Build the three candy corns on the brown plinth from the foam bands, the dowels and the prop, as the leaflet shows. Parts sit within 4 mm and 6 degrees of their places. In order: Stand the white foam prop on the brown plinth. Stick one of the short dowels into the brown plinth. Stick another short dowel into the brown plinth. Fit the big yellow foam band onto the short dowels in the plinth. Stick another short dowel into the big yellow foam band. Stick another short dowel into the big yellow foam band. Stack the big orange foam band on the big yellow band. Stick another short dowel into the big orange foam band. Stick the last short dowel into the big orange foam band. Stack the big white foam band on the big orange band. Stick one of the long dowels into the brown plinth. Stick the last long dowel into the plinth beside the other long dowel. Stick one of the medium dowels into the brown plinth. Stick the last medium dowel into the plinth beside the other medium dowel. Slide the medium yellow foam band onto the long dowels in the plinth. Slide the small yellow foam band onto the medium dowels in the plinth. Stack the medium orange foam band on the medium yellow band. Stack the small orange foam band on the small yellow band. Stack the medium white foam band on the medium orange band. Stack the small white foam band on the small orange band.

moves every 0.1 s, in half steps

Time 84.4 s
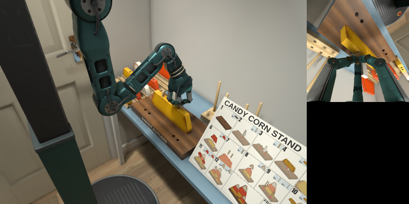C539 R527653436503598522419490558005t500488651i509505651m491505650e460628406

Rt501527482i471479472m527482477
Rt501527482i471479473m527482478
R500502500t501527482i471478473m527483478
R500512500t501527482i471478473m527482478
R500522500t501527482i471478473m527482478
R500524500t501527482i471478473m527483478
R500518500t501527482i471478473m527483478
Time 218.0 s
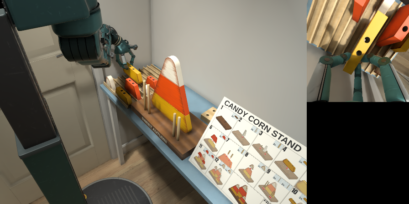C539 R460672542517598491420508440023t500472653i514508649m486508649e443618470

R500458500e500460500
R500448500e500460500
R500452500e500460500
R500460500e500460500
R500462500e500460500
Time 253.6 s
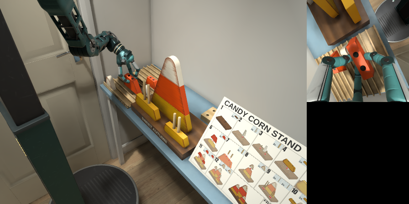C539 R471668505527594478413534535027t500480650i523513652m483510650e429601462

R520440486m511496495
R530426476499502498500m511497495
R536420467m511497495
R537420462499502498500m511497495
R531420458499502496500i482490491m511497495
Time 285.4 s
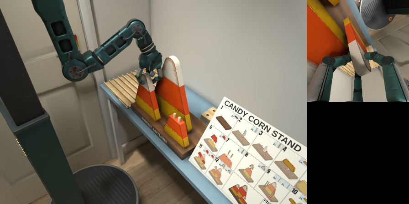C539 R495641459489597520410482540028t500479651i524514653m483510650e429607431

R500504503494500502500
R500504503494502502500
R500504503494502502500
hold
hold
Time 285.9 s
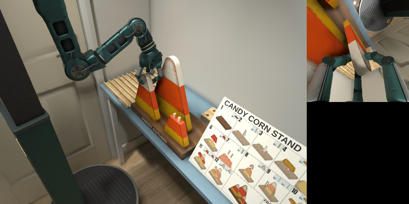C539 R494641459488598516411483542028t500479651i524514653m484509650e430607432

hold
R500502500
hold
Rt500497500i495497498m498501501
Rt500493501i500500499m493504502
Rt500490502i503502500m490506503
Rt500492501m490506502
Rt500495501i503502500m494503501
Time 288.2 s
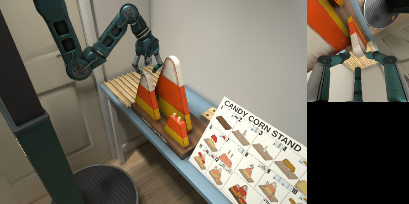C539 R493626460497598522410488541046t500469652i527516652m473516653e431607433

R481530560492500499500
R482542574490500500500t500499500i501501500m499501500
R484550580489500498500t500499500
R487558578489498498500t500498500i501501500m498501500
R495564572492498499500
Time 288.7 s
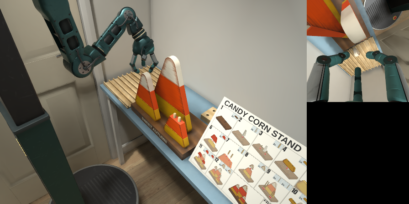C539 R489638479498599511409493541049t500467652i528516652m471516653e431607437

R504568568493498500500i501501500
R513574562493500500500
R516576560493500500500
R511576561493498497500
R503576559493498497500
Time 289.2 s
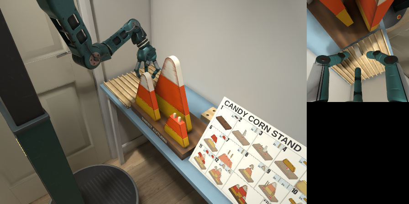C539 R491657495498600504409496541051t500466652i529517653m471517653e438604448

R496574552495500496500
R491570543496500498500
R493558525
R495542511
R497520502
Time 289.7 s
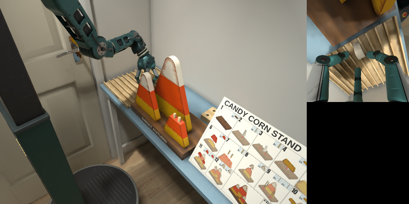C539 R490676506500600500409500540051t500466652i530517653m471517653e442600459

R500506500
hold
hold
hold
hold
hold
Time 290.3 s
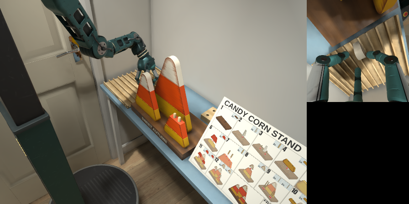C539 R490676507500600500409500540051t500466652i530517653m471517653e442600459

R500516500
R498534501
R498542501
R500542503
R500534503
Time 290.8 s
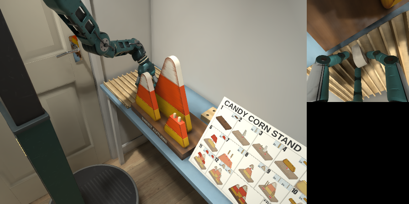C539 R490685507499600500409499540051t500466652i530517653m471517653e444598463

R500524500t500502500i498499500m502499500
R499512498t500504499i495497498m505497498
R496502498t500502500i498499500m502499500
Rt500504499i495497499m506497498
Rt500499501i501501501m499501501
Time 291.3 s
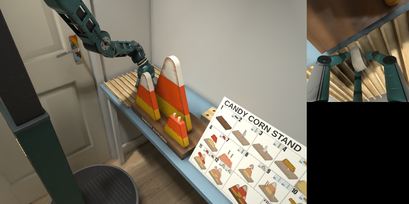C539 R490688507500600500409500540044t500469652i526515652m474515652e444597464

hold
Rt500504501i497498501m503498501
Rt500511500i491495500m509495500
Rt500503499i497498499m504498499
Rt500507497i492495496m509495496
Rt500509496i486492494m513493494
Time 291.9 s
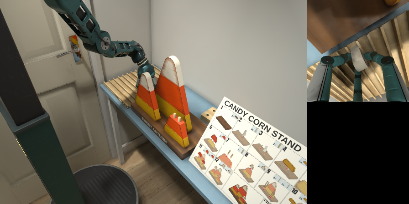C539 R490688507500600500409500540034t500475652i523513652m479512652e444597464

Rt500511496i485491493m513492494
R500494500
R499482498t500509496i483490492m511493494
R499472498
R499472498
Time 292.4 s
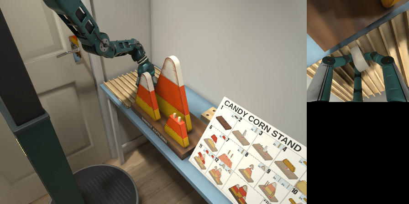C539 R490685507500600500409500540026t500480650i523513652m485509649e443599462

R500482500t500505498i485491494m506496497
R500492500t500502499i487493495m503498499
R501498502
hold
hold
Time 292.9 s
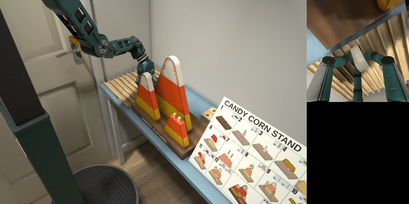C539 R490682507500600500409499540026t500480650i524514653m486508649e442599461

R499476498
R500448497499500498500
R500422493
R500406486t500504498i485492493m505497497
R498400477t500506498i484491493m507496497
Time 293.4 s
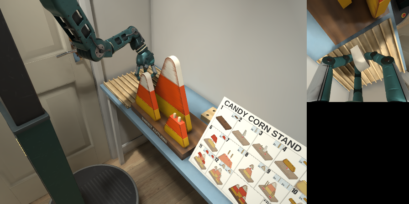C539 R490669506501600500409500540026t500480650i524514653m486508649e439602456

R498398470499500498500t500507497i482490492m508495496
R499400461
R501404453499502498500
R501410443498502497500
R502414434498500497500
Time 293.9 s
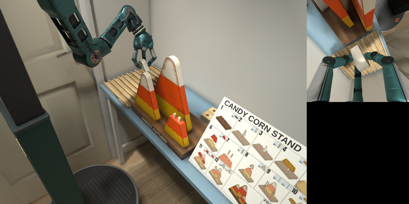C539 R489640494503600500409503541025t500481650i524514653m486508649e437604449

R504422426498500497500
R506430419
R510442411498502497500
R513454405
R517470400
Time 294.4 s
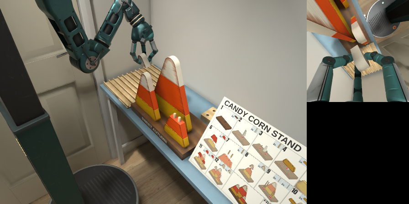C539 R491622471506600500409506542025t500481650i524514653m486508649e435606441

R521482399497502500500
R527496397t500504498i485491493m506497497
R531508399t500505497i483490492m507496496
R537520404500502500500t500506498i482490492m508495496
R544530410500504503500
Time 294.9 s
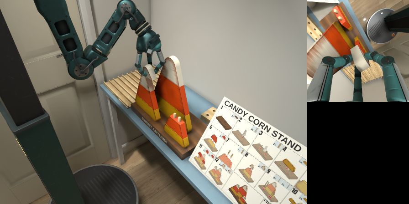C539 R498621445506600499410506542025t500481650i524514653m486508649e433607433

R552538414500502503500t500506498
R556546421501502504500t500506497
R559552428502502506500
R565556436502502506500
R569560448502502506500
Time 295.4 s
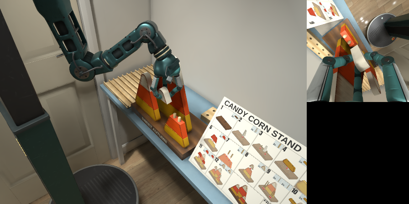C539 R514634422499600501411499545025t500481650i524514653m486508649e440606429

R567558460502502506500
R551548476501500504500
R533536488500500503500
R516520498
Rt500504498i485491493m505497497
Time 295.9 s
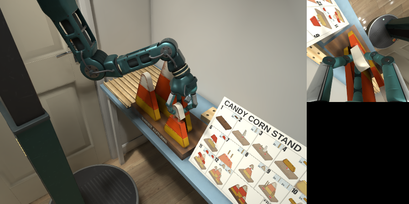C539 R526646415494600502411494545025t500481650i524514653m486508649e449604427

R500500503t500502499i487493494m503498498
hold
hold
hold
hold
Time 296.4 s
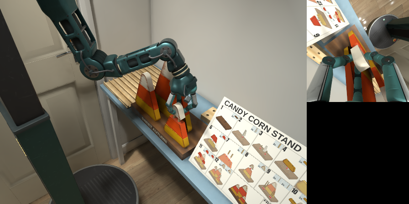C539 R526646415495600502411495545026t500480650i524514652m486508649e449604427

R500502500501500502500
R498504501502500503500
R500508500502500503500
R500510500
R500512500
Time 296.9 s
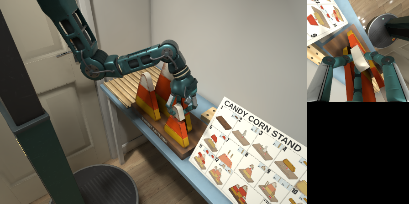C539 R526647415493600503411492545026t500480650i524514652m486508649e450603427

R500512500
R498508501
hold
hold
R500500500
Rt500502499i488493495m502499499
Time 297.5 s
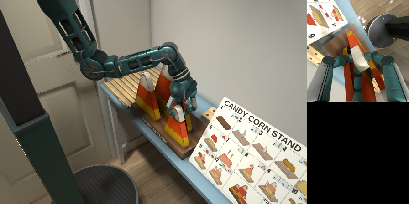C539 R525649415493600503411492545026t500480650i524514652m486508649e449604427

R500504500502500496500t500501500i490494496m501500500
R500508500506500491500t500499500i491495497m499500500
R499512498507500490500i492496498m498501501
R499512498506500491500t500499501i493496498
R500512500
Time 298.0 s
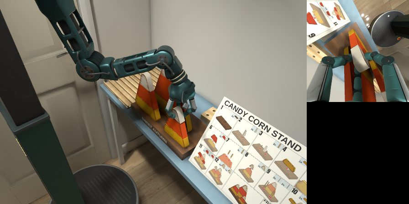C539 R526651415500600508411497545028t500479650i524514652m484509650e445605427

R500516500t500499500
hold
R500504500t500499500i494497498m499500500
hold
Ri493496498
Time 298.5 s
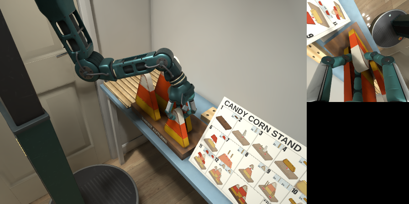C539 R526653415500600508411497545029t500478651i524514652m483510650e445605427

Rt500501500m501500500
Rt500498500i496498498m498501500
R500500500t500494501i500500499m494504501
Rt500491501i503502500m491505502
Rm492505502
Rt500496501i503502501
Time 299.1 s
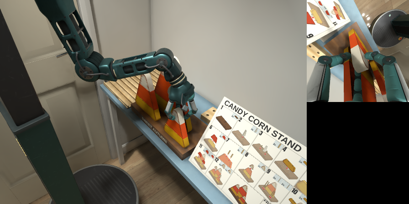C539 R526653415500600508411497545042t500470652i526515652m475514652e445605427

R500498500502500499500
R497486500503500498500i501500500
R496470498504500495500
R496458498504500495500
R499454498504500495500
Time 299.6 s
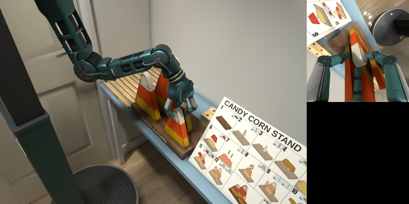C539 R525648415503599510411498545046t500469653i527516652m473516652e444605427

R502462499
R500472500
R500484500
hold
hold
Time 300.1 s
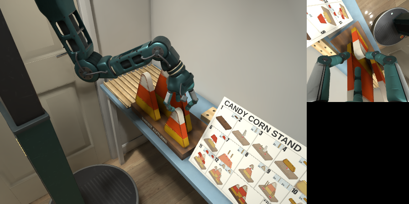C539 R525641415505599511411499545046t500469653i527516652m473516652e445605426

hold
R503490498t500499500i501501500m499501500
R507480493t500497500i502501500m498501500
R511472485i503502500m497502500
R517470476i502501500m498501500
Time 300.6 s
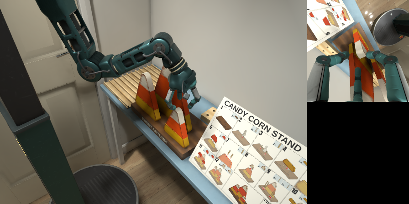C539 R526637413505599511411499545050t500466653i529517652m471517653e447604425

R522470469t500496500i504502500m496502500
R523474467t500498500i502501500m498501500
R526476464t500495500i505503500m495503500
R526478464t500498500i502501500m498501500
R524478465t500495500i505503500m495503500
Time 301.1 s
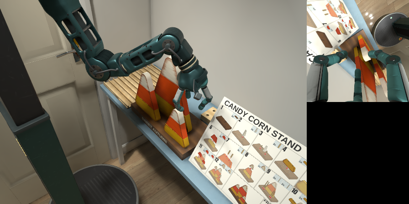C539 R534629403504599511411499545061t500461653i534519652m466519653e457600421

R522478472t500498500i502501500m498501500
R517482478t500496500i504502500m496502500
R510488486
hold
R499498498
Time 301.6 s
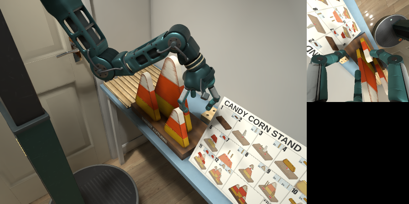C539 R537626399504599511411499545070t500457653i537522652m463522653e462598418

hold
R500500500
hold
hold
hold
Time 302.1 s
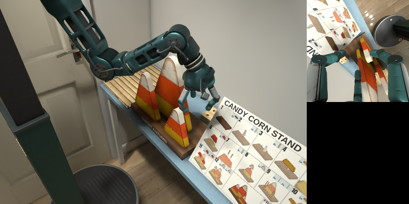C539 R537626399505599511411499545070t500457653i538522652m462522653e462598418

hold
hold
hold
hold
hold
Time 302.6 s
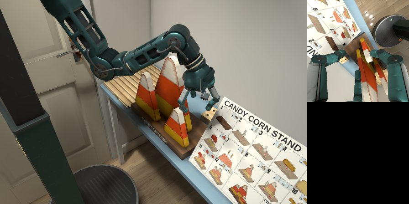C539 R537626399505599511411499545070t500457653i538522652m462522653e462598418

done
